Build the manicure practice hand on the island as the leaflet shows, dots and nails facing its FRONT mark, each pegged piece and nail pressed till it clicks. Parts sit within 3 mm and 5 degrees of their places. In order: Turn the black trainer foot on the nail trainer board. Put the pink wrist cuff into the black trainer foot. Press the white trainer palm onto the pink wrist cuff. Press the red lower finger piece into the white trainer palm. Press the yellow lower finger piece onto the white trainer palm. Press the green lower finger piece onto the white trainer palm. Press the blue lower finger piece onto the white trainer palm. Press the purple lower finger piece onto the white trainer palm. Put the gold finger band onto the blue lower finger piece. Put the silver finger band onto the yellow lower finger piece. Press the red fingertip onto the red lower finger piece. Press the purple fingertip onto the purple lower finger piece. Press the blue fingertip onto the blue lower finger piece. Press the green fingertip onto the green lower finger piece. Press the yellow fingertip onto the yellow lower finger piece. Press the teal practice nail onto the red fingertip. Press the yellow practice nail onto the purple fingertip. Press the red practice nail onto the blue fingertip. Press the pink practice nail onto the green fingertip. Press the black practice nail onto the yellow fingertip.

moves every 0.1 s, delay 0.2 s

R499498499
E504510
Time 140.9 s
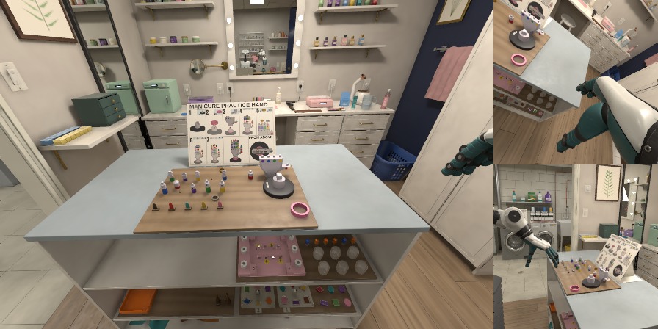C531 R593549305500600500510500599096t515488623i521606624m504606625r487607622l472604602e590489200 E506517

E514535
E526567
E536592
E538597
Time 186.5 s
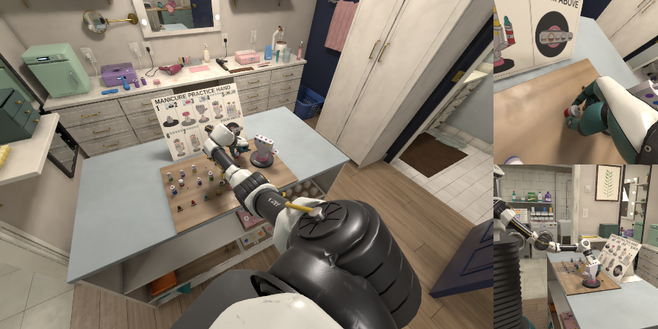C547 R492661417500600500560500580008t515530625i515564626m506544574r490540566l478540560e508608321 E452546

Rt502521492i503479491m500500497r500500497l500500497
Rt503529487i505471486l501500497
Ri505473487m500500497r500500497
Rt503530487i505472487m500500497r500500497l501501498
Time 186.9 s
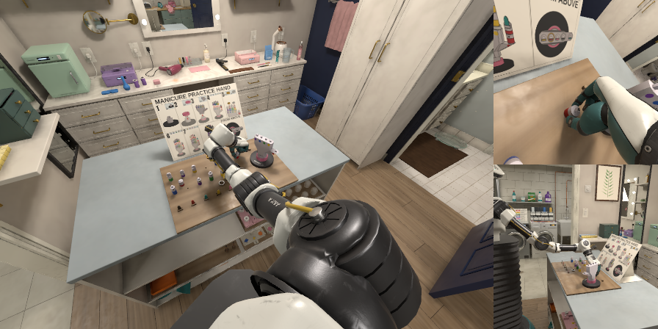C547 R492661417500600500560500580006t515531624i515561625m506544573r490540564l479540558e508608321 E452546

R500495499t503529488m500500497l500500498
R500489499t504529488m500500497r500500497l500500498
R500480499m500500497r500500497l500500498
R501470498
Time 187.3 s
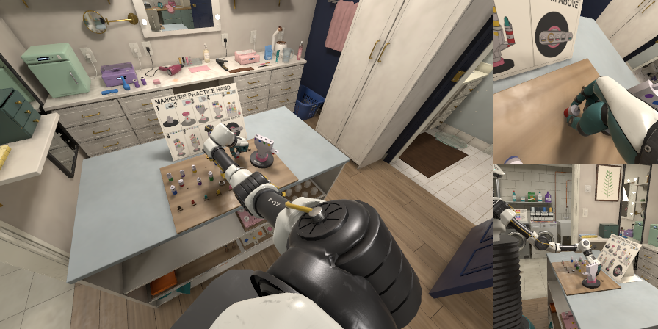C547 R492660417500600500560500580005t514532624i517561625m506544569r490540561l479540555e508608321 E452546

R501461498500501500500t505529488m500500497r500501497l500501498
R502451498500502500500
R504445497500503500500m500500497l500501498
R508443496500504499500m500501498r499501499
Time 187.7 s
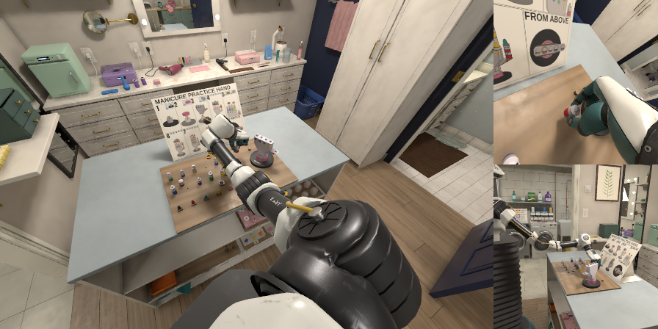C547 R492648417500600501560500580005t515532624i517561625m507544566r490541558l479541553e509607322 E452546

R517448494499505500500
R530459490499505500500
R542472486500505500500t505529488r500502499
R550482484500505500500
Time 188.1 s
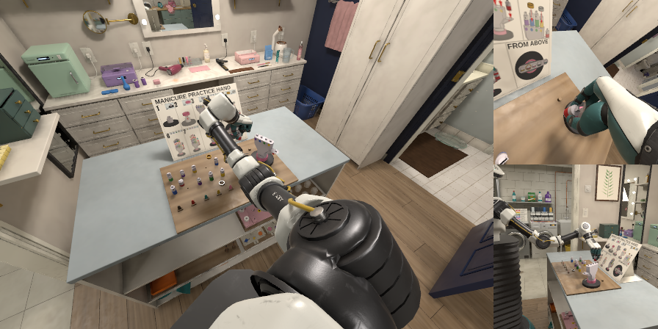C547 R497628415500600501565500576005t515532624i517561625m507545563r490542556l478541551e512604325 E452546

R553488483500504500500
R554490483499504500500
R554493483499505499500
R553496483500506500500
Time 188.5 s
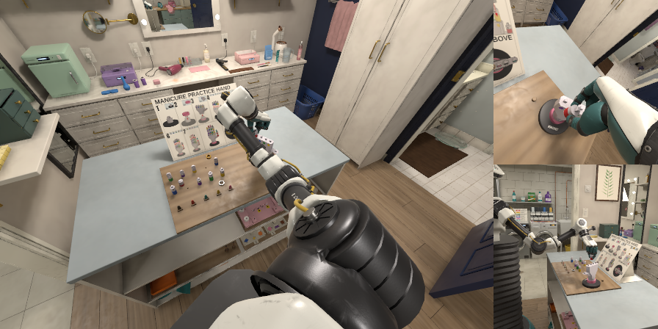C547 R516622410500600501569499572006t515532624i517561625m507545563r490543556l478541551e531606326 E452546

R544508485500506500500
R530522489499506500500t506529488
R515530494499505500500
R504526498
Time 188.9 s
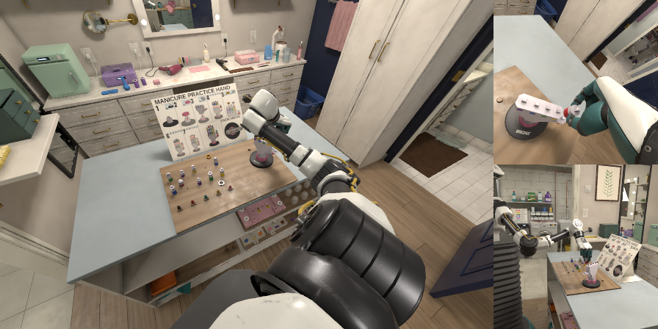C547 R535625404500600501575499566006t516532624i517561625m507545563r490543556l478541551e564596323 E452546

R500516499
R499507499
hold
R500498499
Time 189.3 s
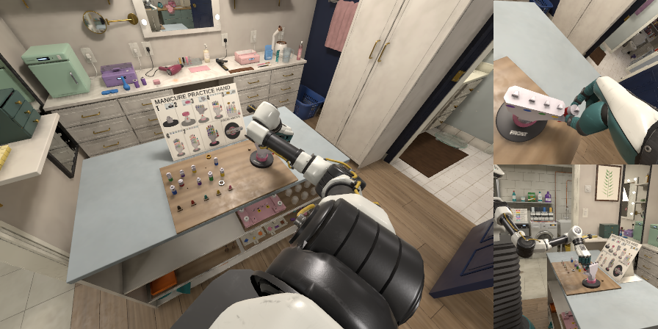C547 R537633403500600500577500564006t518532624i517561625m507545563r490543556l478541551e564599321 E452546

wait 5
R499498499
Rt502530487
R499499499
hold
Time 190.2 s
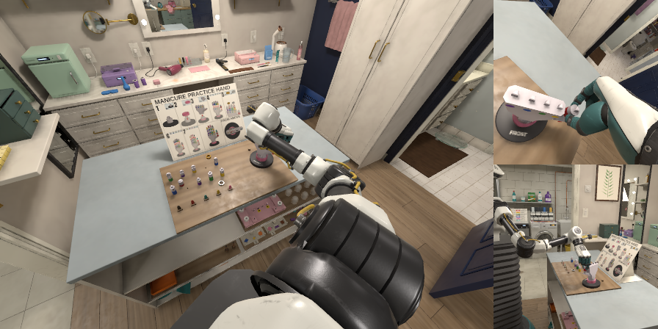C547 R537633403500600500577500564006t518532624i517561625m507545563r490543556l478541551e564599321 E452546

hold
hold
R499501498499497499500
R499504497498495498500
R499506497498495499500
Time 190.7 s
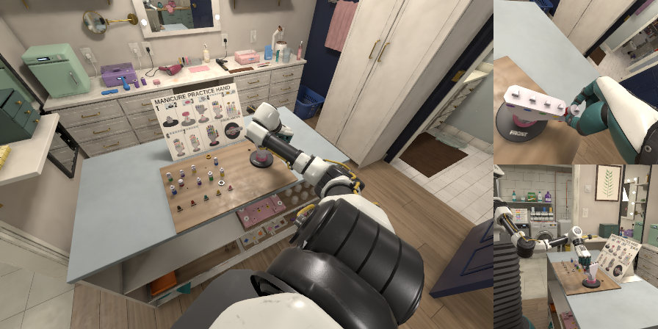C547 R537633403500600500577500564005t518532624i517561625m507545563r490543556l478541551e564599321 E452546

R500506498
hold
hold
hold
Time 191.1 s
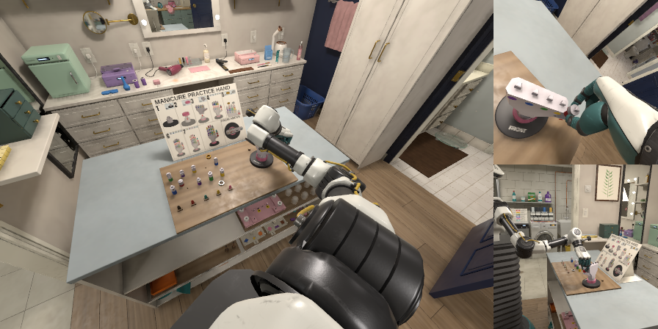C547 R537636403502600498573500568005t517532624i517561625m507545563r490543556l478541551e564600320 E452546

hold
hold
R499500499
R499502499
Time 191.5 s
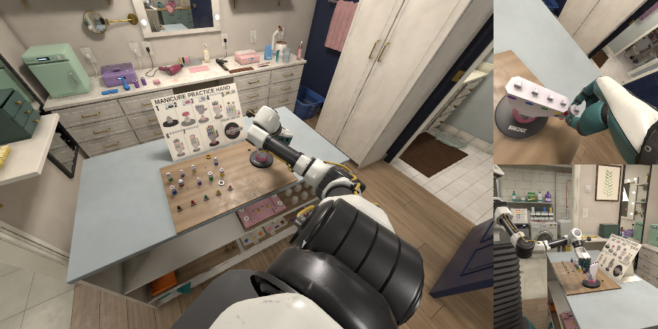C547 R537636402502600498573500568005t517532624i517561625m507545563r490543556l478541551e564600320 E452546

R499505499
R499507498
R499509498
R499511498
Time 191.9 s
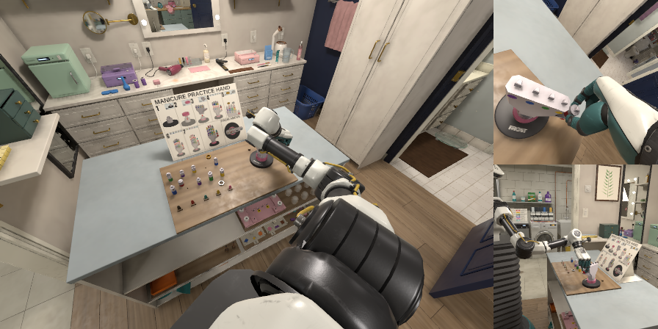C547 R537637403502600499573500568005t517533624i517561625m507545563r490543556l478541551e564601320 E452546

R499511499t503528488i504471487
hold
Rt502528488
R499510498
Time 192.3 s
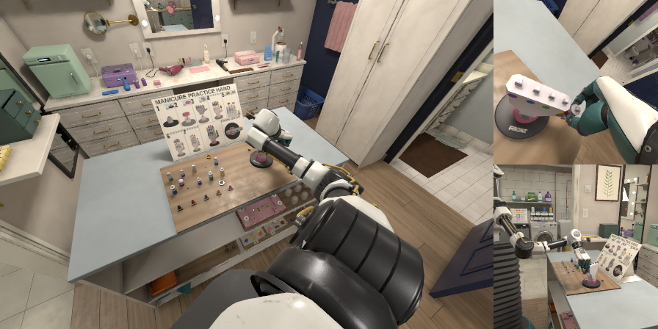C547 R537638404502600500573499568005t516533624i516562625m507545563r490543556l478541551e563602320 E452546

hold
R499506498
R499498498
R499495499
R499495498
R499495498
